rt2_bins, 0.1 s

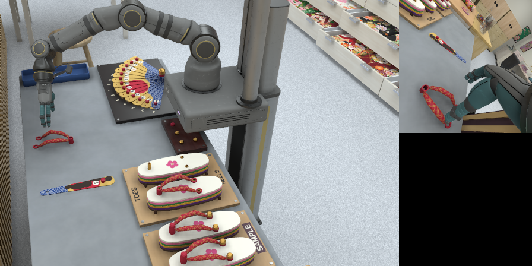R 601 24 101, 0 2 -100, 25 97 2, 80, tips 13 -7 104, 18 86 105, 3 86 105. Base. Camera 556 1358 984, -28 -75 -60, -95 31 5

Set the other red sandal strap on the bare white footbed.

0 128 128 119 128 128 128 2 128 128 128 128 128 128 128 128 128 128 128 128
